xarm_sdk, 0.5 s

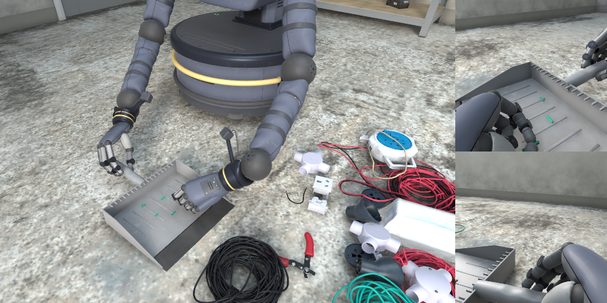R 636 80 52, 25 63 -73, 94 1 33, 18, tips 15 29 125, 21 64 126, 4 61 125, -12 58 122, -28 60 109. L 584 255 16, 0 -59 -80, -96 23 -17, 0, tips 17 -38 106, 20 -52 108, 6 -44 65, -10 -42 58, -21 -41 52. Camera 973 707 628, -62 -49 -62, -63 78 1
right.set_servo_cartesian([635.7, 79.7, 52.3, 155.9, -36.6, 105.5])
right.set_gripper_position(161)
right.move_thumb(15.3, 29.1, 124.5)
right.move_index(21.0, 63.8, 125.5)
right.move_middle(4.5, 60.9, 125.4)
right.move_ring(-12.5, 57.7, 121.8)
right.move_little(-27.9, 59.8, 108.8)
left.set_servo_cartesian([584.2, 255.1, 15.6, -168.0, -34.7, -110.7])
left.set_gripper_position(0)
left.move_thumb(17.5, -38.3, 106.2)
left.move_index(19.9, -51.8, 107.9)
left.move_middle(6.3, -44.1, 65.0)
left.move_ring(-9.9, -42.3, 57.8)
left.move_little(-21.5, -40.7, 52.4)

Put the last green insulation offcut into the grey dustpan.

right.set_servo_cartesian([635.8, 79.7, 52.2, 155.6, -36.6, 105.7])
right.set_gripper_position(31)
right.move_thumb(15.0, 45.4, 119.6)
right.move_index(20.5, 52.9, 122.4)
right.move_middle(4.0, 56.9, 123.5)
right.move_ring(-12.5, 54.2, 120.2)
right.move_little(-27.9, 60.0, 108.9)
left.set_servo_cartesian([585.0, 254.5, 5.0, -168.1, -34.4, -110.4])
left.move_thumb(17.4, -35.9, 106.0)
left.move_index(19.7, -54.3, 107.8)
left.move_middle(6.3, -44.1, 65.7)
left.move_ring(-10.0, -42.4, 57.7)
left.move_little(-21.1, -40.6, 52.8)
